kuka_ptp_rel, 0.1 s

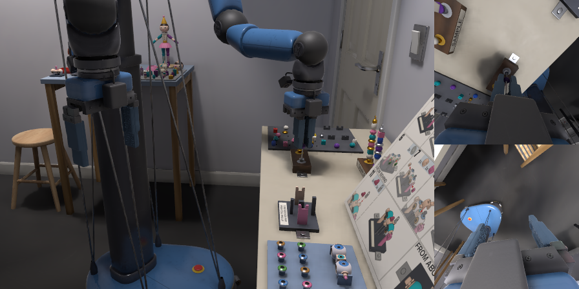R joints 34 2 113 0 -114 -34, 373 -410 167, 0 0 -100, 0 -100 0, 94. L joints -21 19 73 0 -92 -16, 518 47 73, 0 0 -100, -61 -80 0, 14. Torso joints 842. Base. Camera 887 -777 403, -57 74 -36, 80 61 -1

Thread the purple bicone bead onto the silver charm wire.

L: PTP_REL {A1 -0.01, A2 0.22, A3 -1.13, A4 -0.01, A5 0.76, A6 0.01}
L: GRIP(28.9)
